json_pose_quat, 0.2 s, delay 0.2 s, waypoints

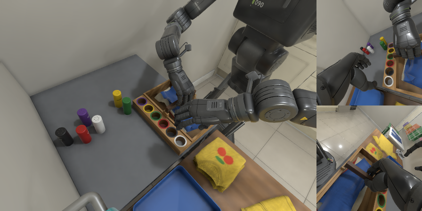R 413 27 93, 0 0 -100, -21 98 -1, 9, tips 16 37 123, 21 60 125, 5 61 124, -12 60 122, -28 60 110. L 510 180 192, 12 -12 -98, -69 70 -17, 55, tips 15 -12 124, 21 -82 125, 4 -82 125, -13 -83 122, -27 -85 109. Base. Camera 764 342 608, -37 -50 -78, -86 51 8
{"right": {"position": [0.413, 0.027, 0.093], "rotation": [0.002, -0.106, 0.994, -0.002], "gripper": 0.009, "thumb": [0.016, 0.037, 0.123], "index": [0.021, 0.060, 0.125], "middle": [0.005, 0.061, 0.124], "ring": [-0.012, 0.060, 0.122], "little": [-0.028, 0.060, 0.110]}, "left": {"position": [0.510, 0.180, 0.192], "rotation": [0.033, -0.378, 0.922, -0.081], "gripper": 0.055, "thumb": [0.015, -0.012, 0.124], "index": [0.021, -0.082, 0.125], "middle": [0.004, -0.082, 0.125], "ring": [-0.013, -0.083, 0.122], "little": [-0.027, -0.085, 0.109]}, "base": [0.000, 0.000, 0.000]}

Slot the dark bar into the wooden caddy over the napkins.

{"right": {"position": [0.413, 0.027, 0.091], "rotation": [0.001, -0.115, 0.993, -0.003], "gripper": 0.000, "thumb": [0.017, 0.052, 0.117], "index": [0.020, 0.048, 0.120], "middle": [0.004, 0.058, 0.123], "ring": [-0.012, 0.058, 0.121], "little": [-0.028, 0.059, 0.109]}, "left": {"rotation": [0.033, -0.385, 0.919, -0.080], "gripper": 0.056, "index": [0.021, -0.081, 0.125], "ring": [-0.012, -0.081, 0.122]}}
